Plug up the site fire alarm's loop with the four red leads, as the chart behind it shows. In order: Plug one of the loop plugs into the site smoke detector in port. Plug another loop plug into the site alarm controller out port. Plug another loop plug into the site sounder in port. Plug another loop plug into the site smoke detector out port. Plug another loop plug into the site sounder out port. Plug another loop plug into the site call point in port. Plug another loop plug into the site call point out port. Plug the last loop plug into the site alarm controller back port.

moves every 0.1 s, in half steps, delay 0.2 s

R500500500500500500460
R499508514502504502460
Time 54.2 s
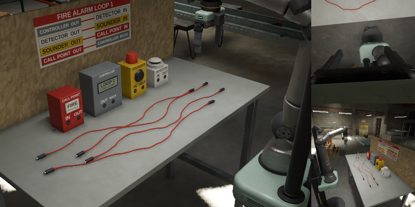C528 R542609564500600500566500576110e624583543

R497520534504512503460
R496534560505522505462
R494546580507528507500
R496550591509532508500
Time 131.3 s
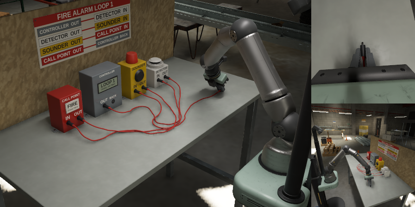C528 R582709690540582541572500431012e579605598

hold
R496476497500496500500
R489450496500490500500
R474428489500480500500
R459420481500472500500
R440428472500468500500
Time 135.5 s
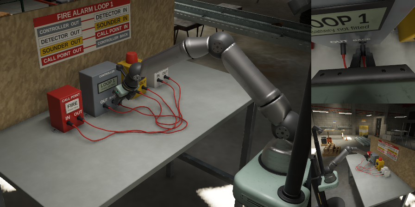C528 R454701638457582537565500576012e557616589

R483500515e495514513
hold
hold
R495500505
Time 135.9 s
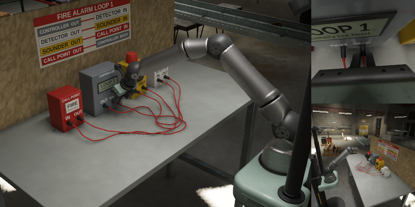C528 R453701639458583537566500575012e557618591

R502500500
R502500498
hold
hold
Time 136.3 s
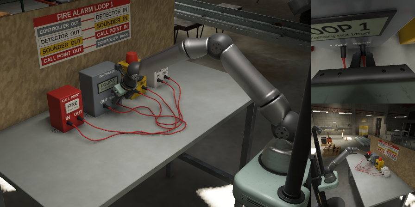C528 R453701639456582537565500576012e557617591

R502500500500500498520
hold
hold
R500500498
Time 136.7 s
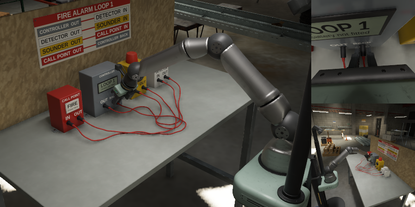C528 R453701639457582538565500576032e557617591

hold
hold
hold
R508484491
R518464483
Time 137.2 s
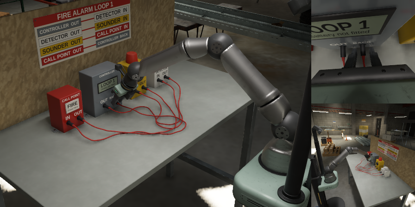C528 R453701639457582538565500576032e557616590

R532446474
R539440467500500500540
R544436462500500500540
R547438461500500500540
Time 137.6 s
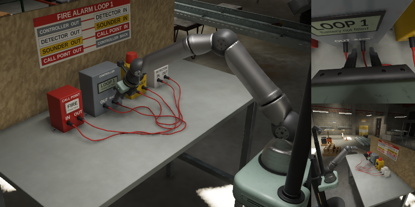C528 R459691634456582538565500576050e564608586

R549442459500500500538
R549446459
R542458466
R529472475
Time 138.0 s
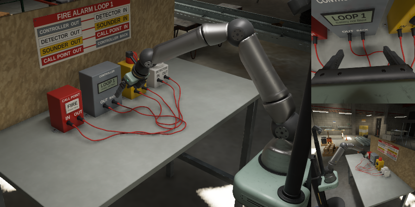C528 R469679625456581538565500576110e577597578

R513486488
R503496496
hold
hold
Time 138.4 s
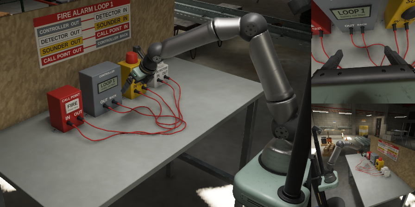C528 R474673621456582538565500576110e581594575

R500500500
hold
hold
hold
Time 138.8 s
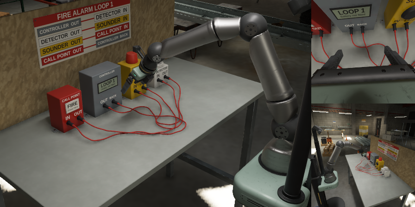C528 R474674621456582538565500576110e581594575

hold
hold
hold
hold
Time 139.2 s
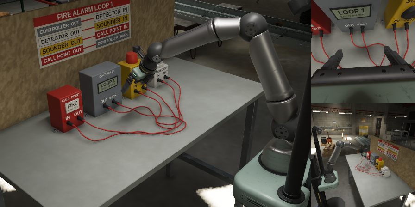C528 R474674621456582538565500576110e581594575

done
